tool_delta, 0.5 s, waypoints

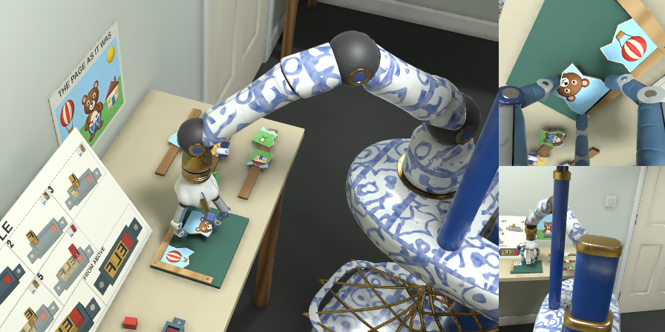R -54 1122 905, 0 100 0, -98 0 18, 66, tips 0 -40 146, 36 21 147, -36 21 146. Camera 1164, 4 72 69, 100 -5 0

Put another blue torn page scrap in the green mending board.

R505503504499501499485t500502500i497498499m503498499
